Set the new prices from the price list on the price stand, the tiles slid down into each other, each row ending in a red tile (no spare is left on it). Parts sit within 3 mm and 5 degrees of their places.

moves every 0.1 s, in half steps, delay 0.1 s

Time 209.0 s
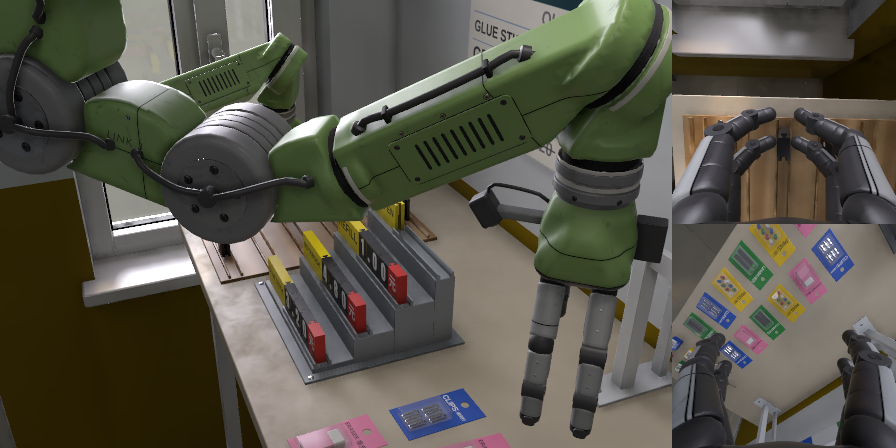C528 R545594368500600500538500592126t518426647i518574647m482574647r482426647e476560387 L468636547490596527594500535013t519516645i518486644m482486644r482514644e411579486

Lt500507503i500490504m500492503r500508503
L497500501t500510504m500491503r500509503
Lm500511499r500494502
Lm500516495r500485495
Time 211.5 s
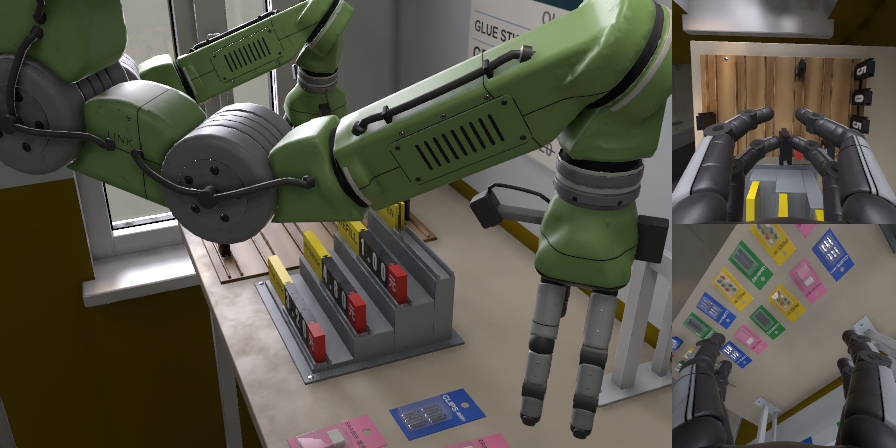C528 R545595368500600500538500592126t518426647i518574647m482574647r482426647e476560387 L489611517490595528594500535022t519519647i518481646m482489644r482514646e423568482

L552458424
L553458423
L553460423
L552462421
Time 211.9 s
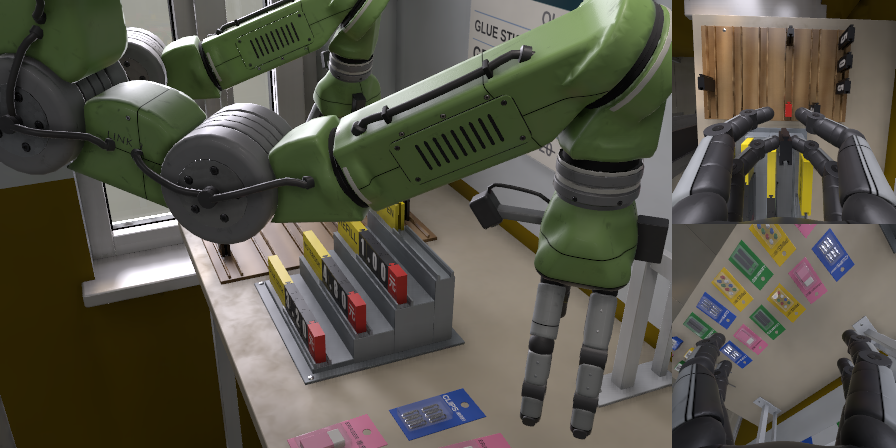C528 R545595368500600500538500592126t518426647i518574647m482574647r482426647e476560387 L501602500489596528594500535022t519519647i518481646m482489644r482514646e434560478

L553466423
L553478423
L548492426
L537504443
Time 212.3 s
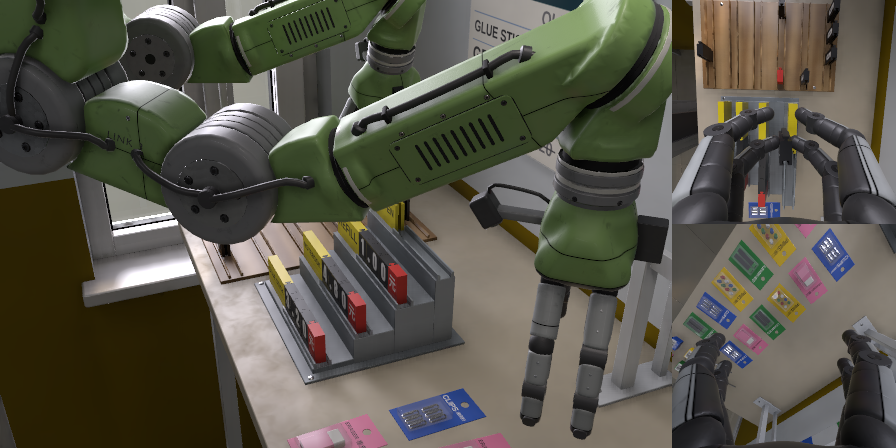C528 R545595368500600500538500592126t518426647i518574647m482574647r482426647e476560387 L513596483489595528593500535022t519519647i518481646m482489644r482514646e446553471

L524514463499502497500
L511514483
L501508496
Le497470501
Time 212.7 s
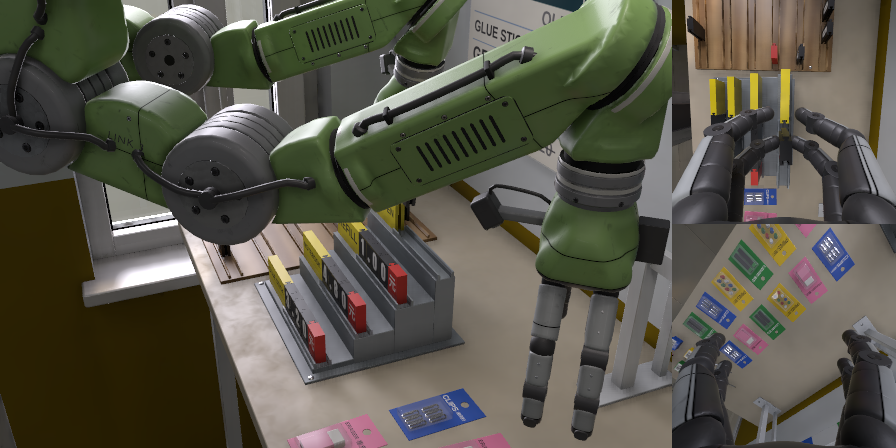C528 R545595368500600500538500592126t518426647i518574647m482574647r482426647e476560387 L518599475490595528594500535022t519519647i518481646m482489644r482514646e449554469

hold
L497500501
Le500466500
Le500464500
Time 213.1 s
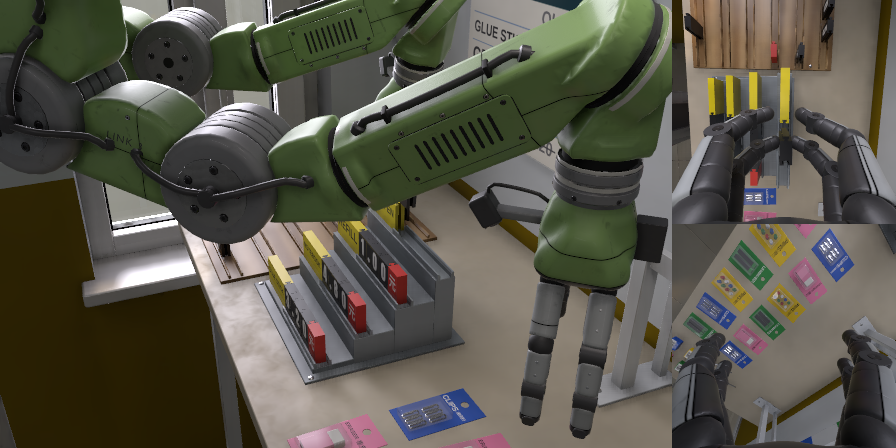C528 R545594368500600500538500592126t518426647i518574647m482574647r482426647e476560387 L518599476490596528594500535022t519519647i518481646m482489644r482514646e449555469

Le499464502
Le499464502
Le500464500
Le500464500
Le500464500
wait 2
L496500502
L494502506501502498500
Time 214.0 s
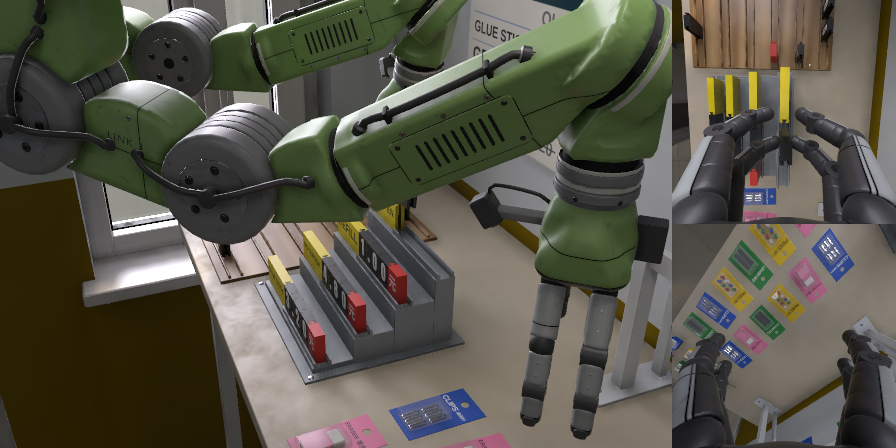C528 R545595368500600500538500592126t518426647i518574647m482574647r482426647e476560387 L518599476490596528594500535022t519519647i518481646m482489644r482514646e449555469

L492504509499502497500
L492506509498502496500
L495506508501504496500
L494506506e492504502
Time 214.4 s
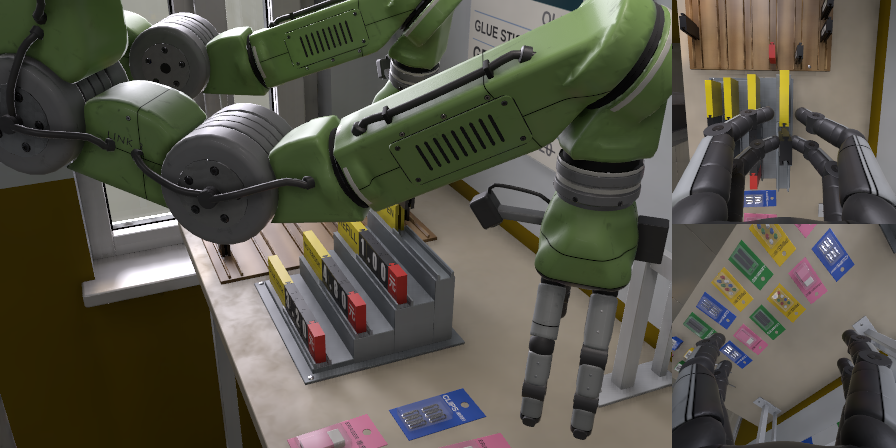C528 R545595368500600500538500592126t518426647i518574647m482574647r482426647e476560387 L518600477492596527594498534022t519519647i518481646m482489644r482514646e447557470

L496504502e497496501
L497504501e500498500
L497506501e502504501
L497506501e500504500
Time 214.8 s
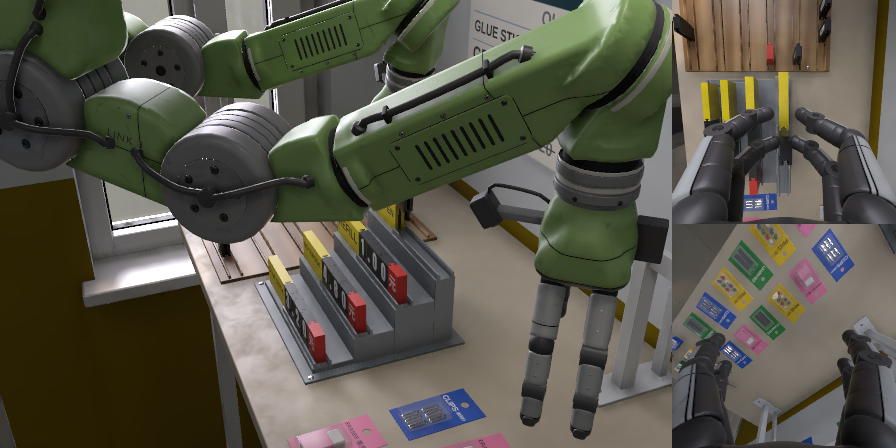C528 R545595368500600500538500592126t518426647i518574647m482574647r482426647e476560387 L517602478493596528595497532022t519519647i518481646m482489644r482514646e446558470

L496506502
L494506501
L497508501
L497510501
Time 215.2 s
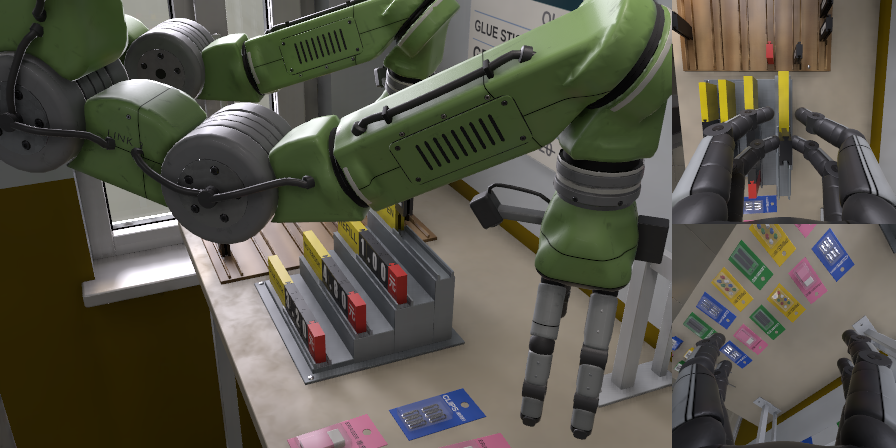C528 R545595368500600500538500592126t518426647i518574647m482574647r482426647e476560387 L517604478494596528595497532022t519519647i518481646m482489644r482514646e446559470

L497510501
L496510499498500499500
L497510501
L496510502
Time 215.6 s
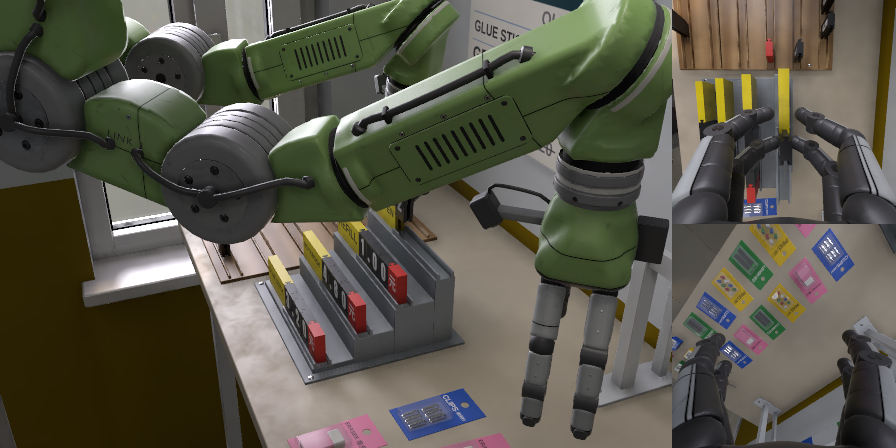C528 R545595368500600500538500592126t518426647i518574647m482574647r482426647e476560387 L517606478494596528595497532022t519519647i518481646m482489644r482514646e446560470

L497510501
L497510501
L497510501
L497508501
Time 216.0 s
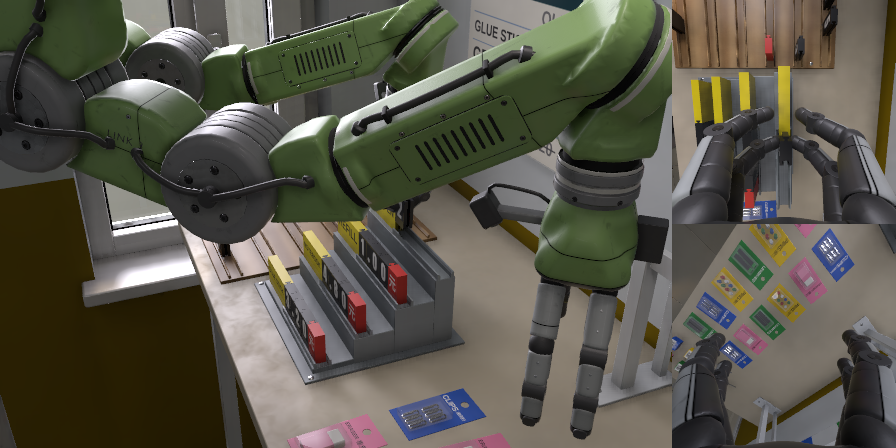C528 R545595368500600500538500592126t518426647i518574647m482574647r482426647e476560387 L517609478494596528595497532022t519519647i518481646m482489644r482514646e446562470

L497508501
L497510501
L497510501
L497510501
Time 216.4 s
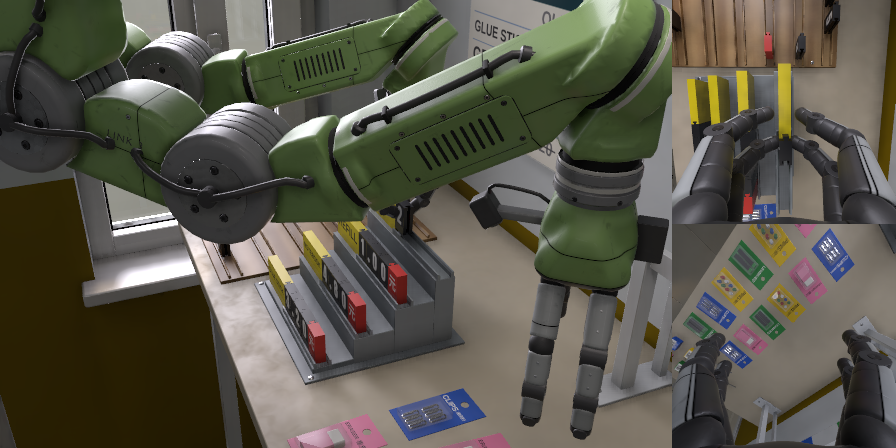C528 R545595368500600500538500592126t518426647i518574647m482574647r482426647e476560387 L517611478494596528595497532022t519519647i518481646m482489644r482514646e445563470

L497508501
hold
hold
Lm500512495r500488495
L497498501m500504498r500496498
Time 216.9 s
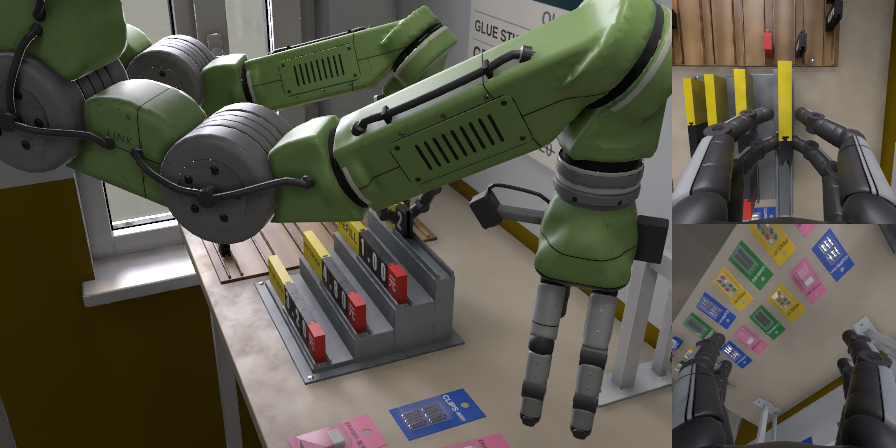C528 R545595368500600500538500592126t518426647i518574647m482574647r482426647e476560387 L517613478494596528595497532022t519519647i518481646m482489644r482514646e445563470

L497494501m500499500r500501500
L497486501t500502500i500498500m500499500r500501500
L496464502t500503500i500497500m500499500r500501500
L493444507t500503500i500496500m500498500r500502500
L486438522i500498500m500498500r500502500
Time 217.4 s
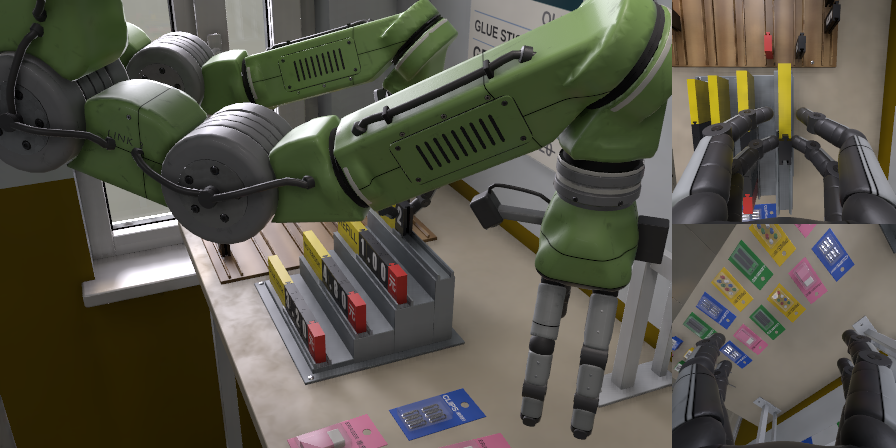C528 R545595368500600500538500592126t518426647i518574647m482574647r482426647e476560387 L517607478494596528595496532026t519522647i518479647m482487645r482516646e445560470

L478444541m500497500r500502500
L467468562501498503500m500495501r500504500
L461494577m500494501r500504500
L457518587501498503500m500495501
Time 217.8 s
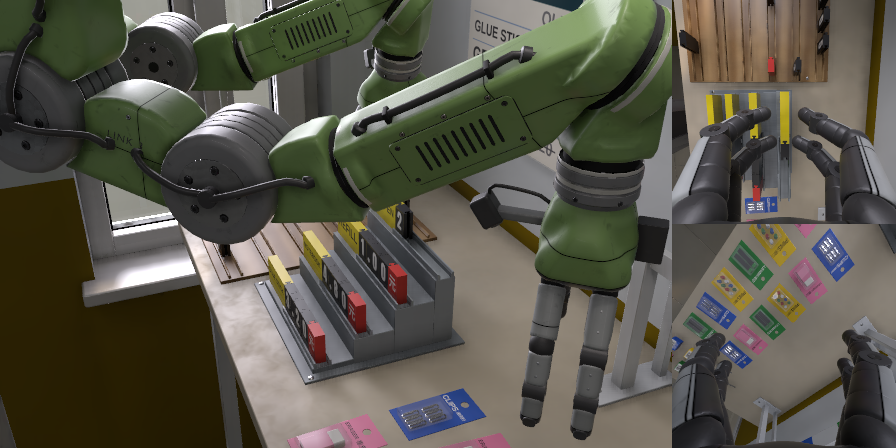C528 R545595368500600500538500592126t518426647i518574647m482574647r482426647e476560387 L513598486494596528595497532029t519523647i518478647m482484645r482518646e442557474

L456530588m500496501
L457536587r500501501
L458540585501500503500
L457542584501498503500r500501500
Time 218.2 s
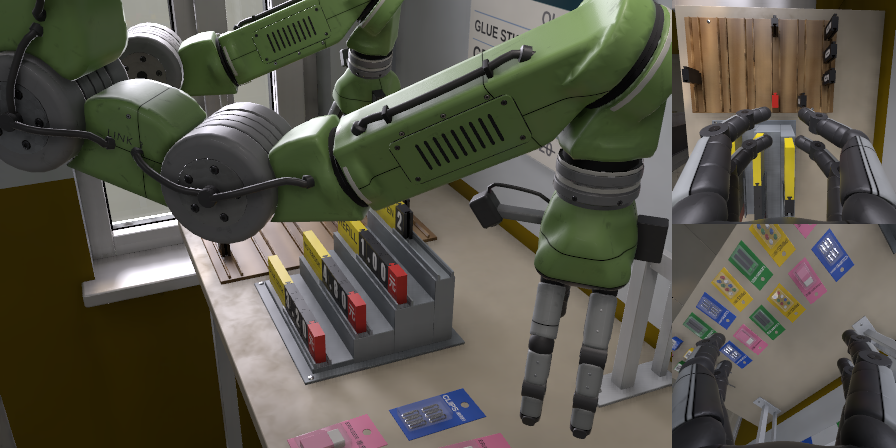C528 R545595368500600500538500592126t518426647i518574647m482574647r482426647e476560387 L504605507493596527594498533029t519523647i518478647m482478646r482522647e433564482

L457542584
L458542585
L458542585502500501500
L458542582502498501500
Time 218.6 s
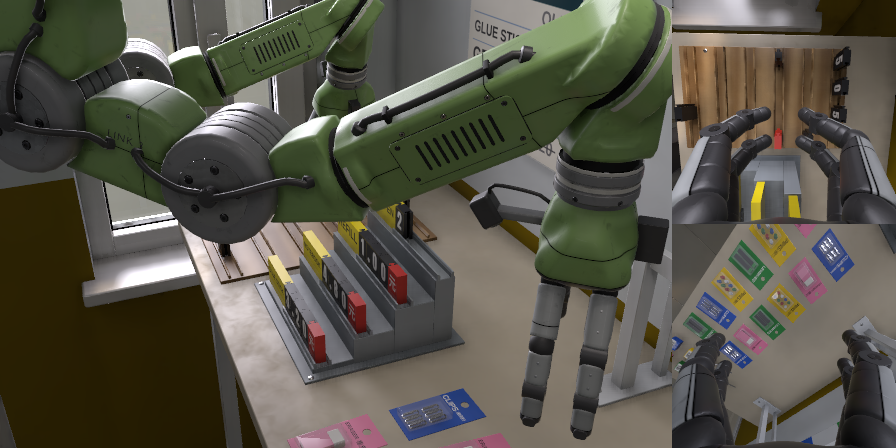C528 R545595368500600500538500592126t518426647i518574647m482574647r482426647e476560387 L495615526491596527594499534029t519523647i518478647m482478646r482522646e428569487

L458542582
L459542581
L462540576502500501500
L471534558
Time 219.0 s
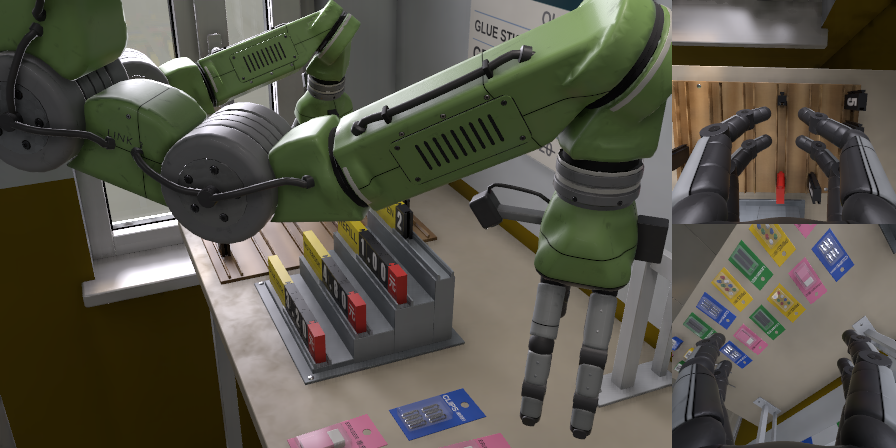C528 R545594368500600500538500592126t518426647i518574647m482574647r482426647e476560387 L486624544490596527594500535029t519523647i518478647m482478646r482522646e425573492

L481524540
L488514521
L493508507
L497502501
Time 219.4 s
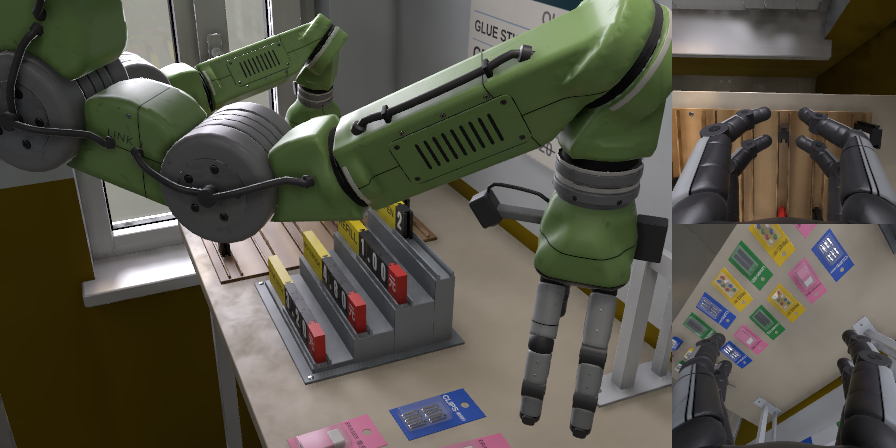C528 R545594369500600500538500592126t518426647i518574647m482574647r482426647e476560387 L483629551489596527594501535029t519523647i518478647m482478646r482522646e424574493

hold
hold
hold
hold
L497514498t500498500i500501500m500501500r500499500e500518500
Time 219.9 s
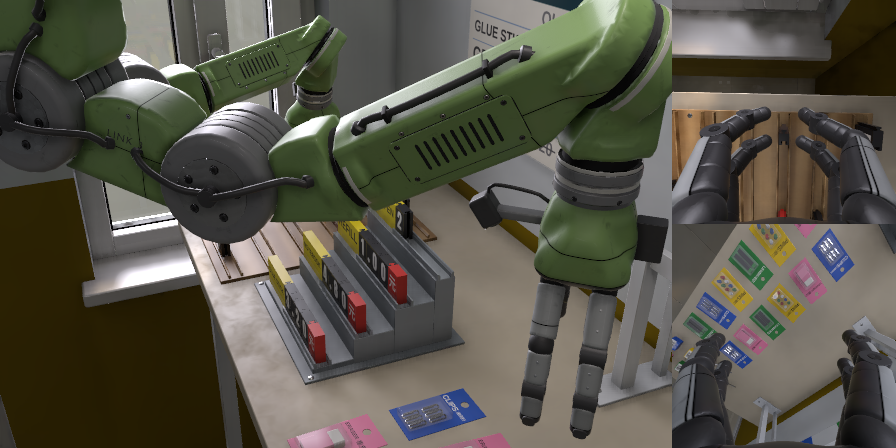C528 R545594368500600500538500592126t518426647i518574647m482574647r482426647e476560387 L483629551489596527594500535029t519523647i518478647m482478646r482522646e424574493

L497528498501498498500t500491497i500512496m500511496r500488496e497522498
L497528498t500498500i500502500m500501500r500498500
L498520499t500494498i500509498m500508498r500492498
L497514501t500502501i500497502m500497502r500503502
